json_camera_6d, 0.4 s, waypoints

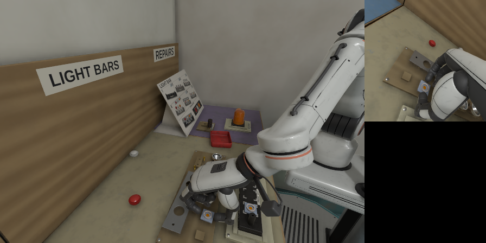R 71 264 484, 1 90 44, -92 -17 36, 19, tips 24 39 155, 24 95 157, 9 62 105, -14 57 94, -30 56 85. Base. Camera 471, 0 -89 -45
{"arm": {"position": [0.071, 0.264, 0.484], "rotation": [-0.393, 0.410, -0.823, -0.919, -0.169, 0.356], "gripper": 0.019, "thumb": [0.024, 0.039, 0.155], "index": [0.024, 0.095, 0.157], "middle": [0.009, 0.062, 0.105], "ring": [-0.014, 0.057, 0.094], "little": [-0.030, 0.056, 0.085]}, "base": [0.000, 0.000, 0.000]}

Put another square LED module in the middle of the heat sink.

{"arm": {"position": [0.071, 0.264, 0.483], "rotation": [-0.392, 0.405, -0.826, -0.920, -0.163, 0.357], "gripper": 0.012, "thumb": [0.024, 0.043, 0.155], "index": [0.025, 0.090, 0.157], "middle": [0.009, 0.062, 0.106], "ring": [-0.014, 0.057, 0.094], "little": [-0.030, 0.056, 0.085]}, "base": [0.000, 0.000, 0.000]}
